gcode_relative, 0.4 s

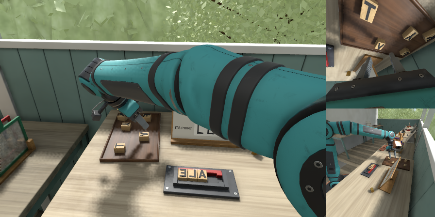R 530 505 86, 45 -29 -85, 52 85 -1, 50. Camera -29 231 475, 83 28 -48, 32 -95 0

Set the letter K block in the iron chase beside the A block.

G91 G1 X64.4 Y83.6 Z-12.0 A-1.7 B-3.3 C18.6 S49.8
